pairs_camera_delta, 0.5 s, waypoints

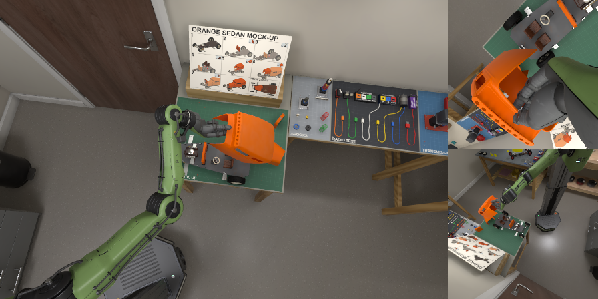R 10 -73 1017, 99 -6 13, -10 29 95, 2, tips 15 39 125, 23 56 125, 7 55 126, -11 43 56. Base. Camera 2220, 0 -26 -97

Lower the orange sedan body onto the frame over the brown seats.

position x=-3 y=+33 z=+72 rotation rx=+0.5 ry=+2.3 rz=+0.3 grip=-2 thumb thumb_x=+0 thumb_y=+20 thumb_z=-8 index index_x=-1 index_y=-9 index_z=-3 middle middle_x=-1 middle_y=-11 middle_z=-5 ring ring_x=+0 ring_y=+0 ring_z=+0
